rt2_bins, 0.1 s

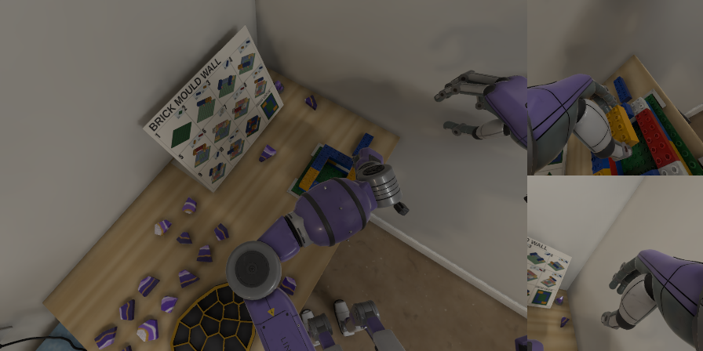R 541 -139 398, 57 10 -82, 80 15 58, 39, tips 15 20 124, 24 74 125, 6 74 126, -10 40 66. L 551 -68 112, 14 14 -98, -70 72 0, 57, tips 15 -8 124, 23 -80 125, 6 -80 125, -10 -43 56. Base. Camera 372 239 769, 35 -7 -94, -26 -97 -2

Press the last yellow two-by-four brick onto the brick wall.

0 128 128 128 128 128 128 151 128 128 128 128 128 128 128 128 128 128 128 128 129 118 121 127 128 124 141 128 128 128 128 128 128 128 128 128 128 128 128 128 128 128
